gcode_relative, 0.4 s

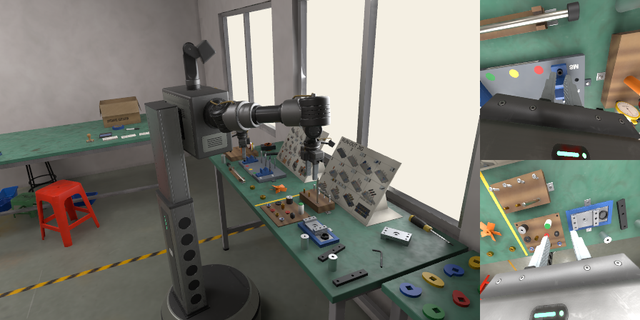R 364 -432 217, 0 0 -100, -17 -98 0, 41. L 460 298 74, 3 -1 -100, 53 85 1, 17. Base. Camera -528 -1410 810, 46 81 -36, 86 -51 -7

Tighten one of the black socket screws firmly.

T2 G91 G1 X-0.1 Y0.4 Z-23.0 A-0.4 B0.6 C26.0 S16.7
